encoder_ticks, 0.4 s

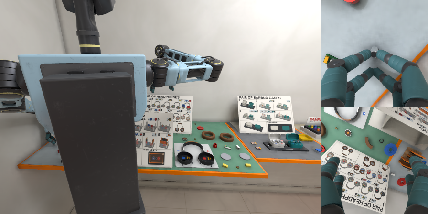R joints 109 94 -90 129 -79 105 127, 332 -360 380, 0 0 -100, 0 100 0, 112, tips 19 -66 131, 19 66 131, -19 66 131, -19 -66 131. L joints 61 32 -89 43 -97 62 108, 556 323 27, 0 0 -100, -9 100 0, 7, tips 19 10 130, 19 -13 130, -19 -7 130, -19 4 130. Torso joints 847. Base. Camera -500 -29 590, 88 -34 -35, -36 -93 0
3286,3118,1023,3518,1149,3245,3489,112,19,-66,131,19,66,131,-19,66,131,-19,-66,131,2741,2409,1035,2539,942,2754,3279,7,19,10,130,19,-13,130,-19,-7,130,-19,4,130,847,0,0,2048

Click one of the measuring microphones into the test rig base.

3286,3118,1023,3519,1150,3245,3489,112,19,-66,131,19,66,131,-19,66,131,-19,-66,131,2782,2483,1031,2677,927,2800,3344,0,19,-3,124,19,9,120,-19,15,118,-19,-18,117,847,0,0,2048
